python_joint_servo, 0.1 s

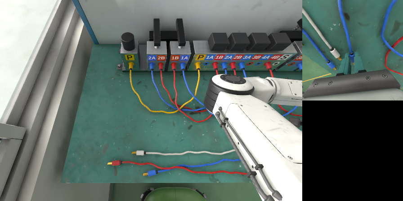R joints -6 57 94 104 -58 -81 5, 552 -378 32, -6 -23 -97, 97 -23 0, 15. Torso joints 587. Base. Head 0 67. Camera 500 195 543, 39 0 -92, 0 -100 0
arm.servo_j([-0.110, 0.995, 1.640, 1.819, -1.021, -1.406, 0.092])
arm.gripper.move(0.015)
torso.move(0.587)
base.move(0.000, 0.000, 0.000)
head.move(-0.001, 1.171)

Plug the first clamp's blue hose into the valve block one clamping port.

arm.servo_j([-0.159, 1.015, 1.612, 1.867, -1.038, -1.469, 0.003])
arm.gripper.move(0.000)
